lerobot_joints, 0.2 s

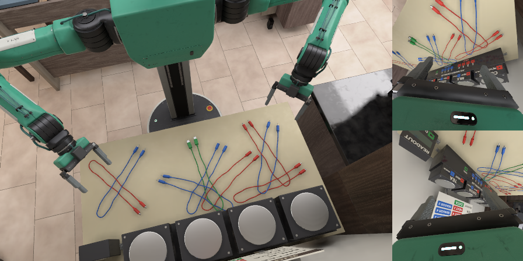R joints 91 88 -95 129 77 -40 -14, 526 -342 299, 63 39 -67, -73 59 -34, 110. L joints 87 94 -92 135 91 -56 -7, 429 351 261, 35 -36 -86, 72 69 0, 110. Torso joints 754. Base. Camera 801 -32 1098, -40 5 -91, 23 97 -4
{"right_j1.pos": 91.0, "right_j2.pos": 88.5, "right_j3.pos": -95.3, "right_j4.pos": 129.3, "right_j5.pos": 77.0, "right_j6.pos": -39.7, "right_j7.pos": -13.7, "right_grip.pos": 100, "left_j1.pos": 87.1, "left_j2.pos": 94.4, "left_j3.pos": -91.6, "left_j4.pos": 134.6, "left_j5.pos": 90.5, "left_j6.pos": -56.5, "left_j7.pos": -7.0, "left_grip.pos": 100, "t1.pos": 754.3, "forward.pos": 0.0, "left.pos": 0.0, "turn_left.pos": 0.0}

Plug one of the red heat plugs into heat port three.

{"right_j1.pos": 89.9, "right_j2.pos": 91.3, "right_j3.pos": -94.4, "right_j4.pos": 132.0, "right_j5.pos": 83.9, "right_j6.pos": -48.6, "right_j7.pos": -10.4, "right_grip.pos": 100, "left_j1.pos": 87.1, "left_j2.pos": 94.3, "left_j3.pos": -91.7, "left_j4.pos": 134.5, "left_j5.pos": 90.5, "left_j6.pos": -56.5, "left_j7.pos": -7.0, "left_grip.pos": 100, "t1.pos": 754.3, "forward.pos": 0.2, "left.pos": -0.2, "turn_left.pos": 0.0}
